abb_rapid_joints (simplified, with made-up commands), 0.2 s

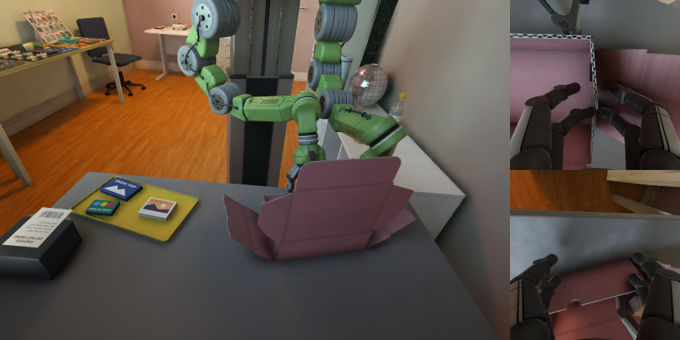R joints -42 -35 75 66 22 -103 -6, 430 55 45, 37 10 -92, 16 97 17, 110, tips 19 -63 146, 18 63 146, -18 62 147, -18 -63 147. L joints -8 0 60 45 48 -132 -35, 545 135 41, 0 0 -100, 2 100 0, 43, tips 19 29 146, 18 -30 147, -18 -7 139, -18 7 139. Torso joints 628. Base. Camera 987 -275 541, -80 21 -57, 21 98 6
T_ROB_R: MoveAbsJ [-41.8,-35.2,75.0,65.9,22.1,-102.9,-6.0], v10, fine, tool0;
T_ROB_R: g_MoveTo 109.9;
T_ROB_R: Set_thumb [18.8,-62.6,146.3];
T_ROB_R: Set_index [18.4,63.2,146.5];
T_ROB_R: Set_middle [-18.4,61.5,146.7];
T_ROB_R: Set_ring [-18.4,-63.1,146.9];
T_ROB_L: MoveAbsJ [-7.7,-0.2,59.7,45.1,48.0,-131.6,-35.2], v10, fine, tool0;
T_ROB_L: g_MoveTo 42.8;
T_ROB_L: Set_thumb [18.7,29.0,146.3];
T_ROB_L: Set_index [18.4,-29.8,146.7];
T_ROB_L: Set_middle [-18.4,-6.8,138.7];
T_ROB_L: Set_ring [-18.4,7.0,139.2];
Set_torso [627.5];
Set_base [0.0,0.0,0.0];

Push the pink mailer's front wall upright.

T_ROB_R: MoveAbsJ [-41.8,-35.0,74.9,65.8,21.9,-102.8,-5.6], v10, fine, tool0;
T_ROB_R: g_MoveTo 109.7;
T_ROB_R: Set_thumb [18.6,-62.9,147.1];
T_ROB_R: Set_index [18.4,63.1,146.5];
T_ROB_R: Set_middle [-18.4,62.9,146.4];
T_ROB_R: Set_ring [-18.4,-63.0,146.4];
T_ROB_L: MoveAbsJ [-7.7,0.1,59.3,44.8,48.0,-131.4,-35.4], v10, fine, tool0;
T_ROB_L: g_MoveTo 11.2;
T_ROB_L: Set_thumb [18.7,8.8,142.0];
T_ROB_L: Set_index [18.4,-15.9,143.7];
T_ROB_L: Set_middle [-18.4,3.9,133.7];
T_ROB_L: Set_ring [-18.4,-4.0,133.9];
